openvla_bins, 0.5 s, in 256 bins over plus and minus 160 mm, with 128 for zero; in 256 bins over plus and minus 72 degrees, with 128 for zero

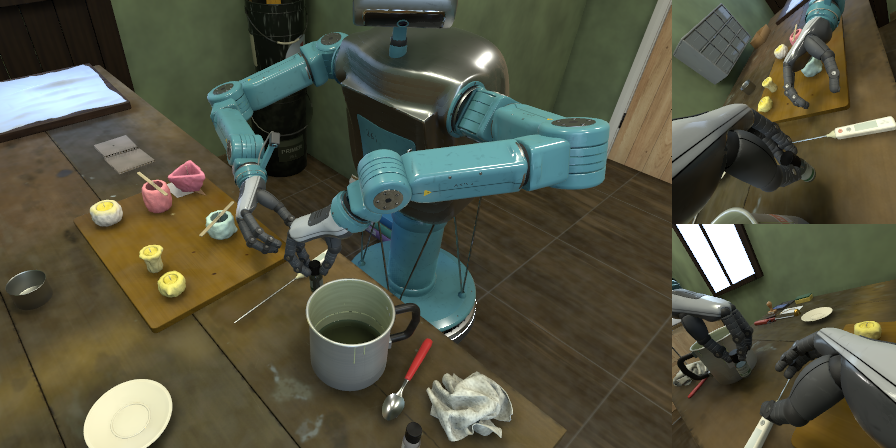R -99 23 900, 73 67 -9, -56 51 -65, 43, tips 15 18 124, 24 75 125, 6 76 125. L -35 72 806, -1 78 63, 98 12 -13, 12, tips 14 -33 125, 24 -60 126, 6 -59 125. Camera 656, 1 -78 -62

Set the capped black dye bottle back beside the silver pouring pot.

67 62 145 133 133 139 114 128 128 128 128 128 128 128 128 128 72 159 80 128 112 116 0 128 128 128 128 128 128 128 128 128
